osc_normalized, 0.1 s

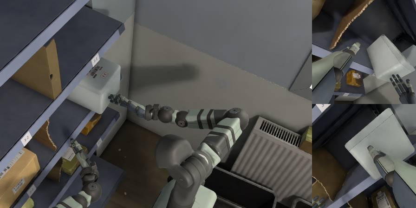R 455 -360 386, 50 87 0, 87 -50 -2, 25, tips 47 87 62, 23 120 81, 4 129 86, -15 122 81. L 453 -182 400, 4 -100 -1, -97 -4 23, 25, tips 47 -87 62, 22 -120 82, 3 -128 86, -15 -122 81. Camera 2 474 1715, 20 -57 -80, -88 -46 10

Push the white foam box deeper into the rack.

[0.075, -0.015, 0.003, 0.005, 0.012, 0.001, 0.39, 0.000, 0.000, 0.000, 0.000, 0.000, 0.000, 0.000, 0.000, 0.000, 0.000, 0.000, 0.000, 0.000, 0.000, 0.000, 0.000, 0.000, 0.000, 0.39, 0.000, 0.000, 0.000, 0.000, 0.000, 0.000, 0.000, 0.000, 0.000, 0.000, 0.000, 0.000]
